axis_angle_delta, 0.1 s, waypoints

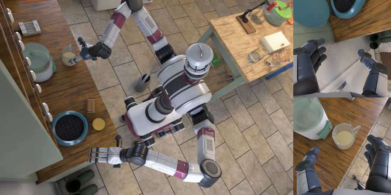R 563 -438 165, 37 -54 -76, -82 -57 0, 116, tips 0 -67 145, 23 66 147, 0 66 147, -23 66 147. L 688 167 202, 62 -34 -71, -62 34 -71, 80, tips 0 49 145, 23 -48 146, 0 -48 147, -23 -48 147. Camera 807 235 1261, -42 -21 -88, -85 45 29

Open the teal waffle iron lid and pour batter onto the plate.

right position: -0.5 -0.9 -2.0; rotation: 0.39 -0.44 -0.81 0.8; gripper: 11.4; thumb: 0.0 0.1 0.0; index: 0.0 -0.1 0.0; middle: 0.0 -0.1 0.0; ring: 0.0 -0.1 0.0
left position: 0.0 0.0 0.1; rotation: 0.12 -0.98 0.12 0.5; gripper: 8.0; thumb: 0.0 0.0 0.1; index: 0.0 0.0 0.1; middle: 0.0 0.0 0.0; ring: 0.0 0.0 0.0
